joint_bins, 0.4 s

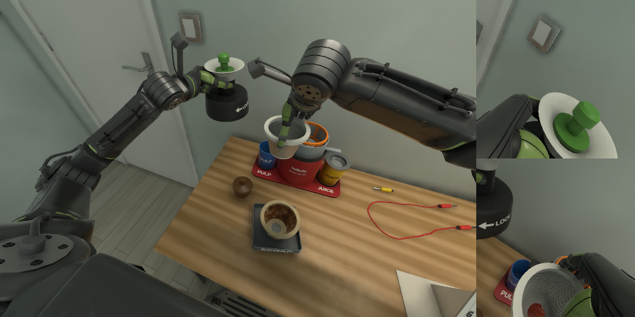R joints 97 12 -79 96 61 -92 83, 506 51 313, 1 10 -99, 100 -2 0, 96, tips 15 -19 119, 21 111 121, 4 110 123, -12 106 122, -28 104 102. L joints 45 54 -27 114 31 -59 116, 604 270 369, 70 -63 -34, -67 -74 0, 52, tips 15 -13 124, 24 -79 126, 6 -80 125, -10 -43 56, -22 -41 51. Torso joints 386. Base. Head 21 47. Camera 98 31 614, 64 24 -73, 36 -93 0

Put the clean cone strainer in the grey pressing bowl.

131 121 120 67 120 131 127 255 129 128 129 128 129 128 128 128 128 128 128 128 128 128 128 128 128 128 128 128 128 128 100 128 128 128 128 128 128 128 128 128 128 128 128 128 128 128 128 128 128 128 128 128
